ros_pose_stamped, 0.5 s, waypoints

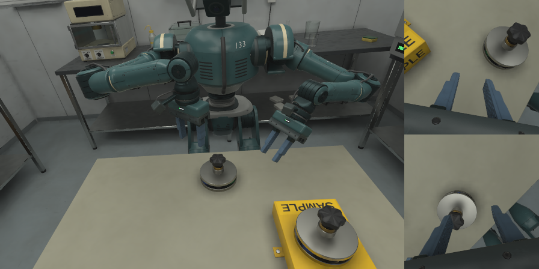R 416 -116 170, 1 -1 -100, -64 -77 0, 62. L 426 115 102, 30 -56 -77, -88 -48 1, 39. Base. Camera 952 -55 552, -82 -5 -57, 0 100 -8
right_pose: {position: {x: 0.4157, y: -0.1159, z: 0.1702}, orientation: {x: 0.940, y: -0.342, z: 0.004, w: 0.002}}
right_gripper: {position: 0.0625}
left_pose: {position: {x: 0.4262, y: 0.1150, z: 0.1021}, orientation: {x: 0.811, y: -0.478, z: 0.288, w: 0.175}}
left_gripper: {position: 0.0391}
base: {forward: 0.0000, left: 0.0000, turn_left: 0.000}

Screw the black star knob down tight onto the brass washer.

finished: true
